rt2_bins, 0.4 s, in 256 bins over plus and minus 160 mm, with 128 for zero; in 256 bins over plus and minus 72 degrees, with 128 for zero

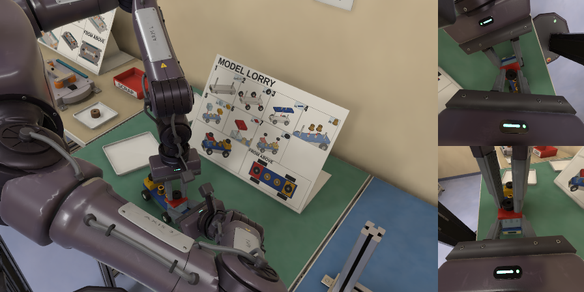R 350 -46 51, -22 87 -45, 97 24 0, 39. L 347 -34 96, 0 0 -100, -99 17 0, 24. Base. Camera 125 -615 807, 37 65 -67, 88 -47 4

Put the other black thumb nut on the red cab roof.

0 128 128 128 128 128 128 186 128 128 128 128 128 37 255 128 128 128
